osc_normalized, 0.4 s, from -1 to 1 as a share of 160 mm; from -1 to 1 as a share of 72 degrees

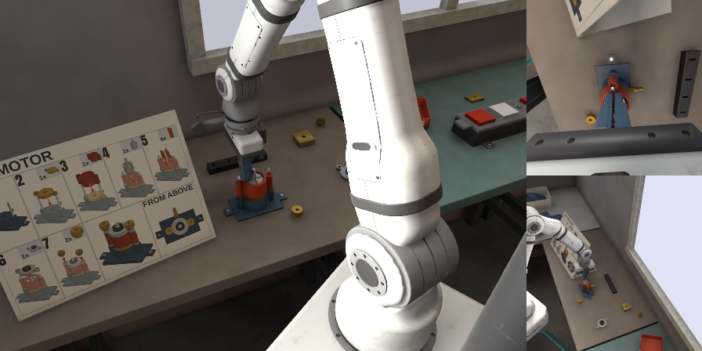R 450 -117 103, 0 0 -100, 88 -48 0, 2. Camera -44 389 698, 50 -57 -65, -77 -64 -3

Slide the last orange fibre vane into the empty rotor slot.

[-0.005, 0.001, -0.044, 0.000, 0.000, 0.000, 0.95]
